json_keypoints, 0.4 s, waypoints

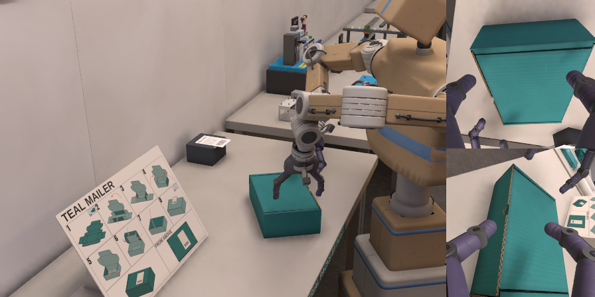R 302 -114 927, 34 84 -42, 76 2 65, 55, tips 0 -36 146, 0 35 147. L 378 57 930, -1 -31 -95, 100 -3 0, 104, tips 0 61 146, 0 -60 147. Base. Camera 724 1366 1662, -10 -91 -40, -99 12 -3
{"right": {"points": [261.2, -214.4, 977.4, 273.6, -114.4, 902.2, 330.4, -112.9, 950.8], "thumb": [0.0, -35.9, 145.7], "index": [0.0, 35.5, 146.7]}, "left": {"points": [379.5, 93.8, 1043.7, 440.1, 54.8, 929.4, 315.9, 58.8, 929.7], "thumb": [0.0, 60.9, 146.2], "index": [0.0, -60.0, 146.9]}, "base": [0.0, 0.0, 0.000]}

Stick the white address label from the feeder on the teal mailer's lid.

{"right": {"points": [254.6, -214.6, 978.8, 267.4, -114.6, 903.7, 324.0, -113.2, 952.4], "thumb": [0.0, -35.4, 145.8], "index": [0.0, 35.3, 146.8]}, "left": {"points": [372.3, 93.2, 1046.6, 433.9, 54.2, 932.6, 309.2, 58.2, 932.2], "thumb": [0.0, 61.3, 146.1], "index": [0.0, -60.6, 146.7]}, "base": [-51.2, 10.4, -0.140]}
